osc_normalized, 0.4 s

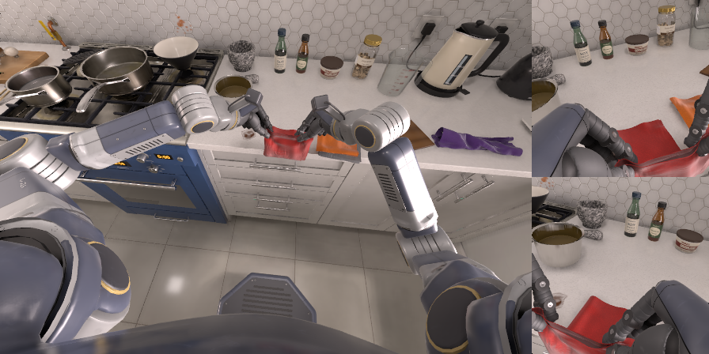R 511 -51 559, 7 50 -87, 100 -3 7, 0, tips 14 40 125, 25 48 125, 4 49 126, -10 43 56, -22 42 51. L 514 46 560, 4 -50 -86, -100 3 -7, 0, tips 15 -41 125, 25 -51 126, 4 -51 126, -10 -43 56, -22 -42 51. Base. Head 6 57. Camera 103 7 971, 54 5 -84, 10 -100 0

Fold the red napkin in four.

[0.181, -0.014, -0.031, 0.003, 0.094, 0.002, 1.00, 0.000, 0.000, 0.000, 0.000, 0.000, 0.000, 0.000, 0.000, 0.000, 0.000, 0.000, 0.000, 0.000, 0.000, 0.000, 0.184, -0.015, -0.031, 0.011, 0.091, -0.003, 1.00, 0.000, 0.000, 0.000, 0.000, 0.000, 0.000, 0.000, 0.000, 0.000, 0.000, 0.000, 0.000, 0.000, 0.000, 0.000, 0.000, 0.000, 0.000, 0.000, 0.000]
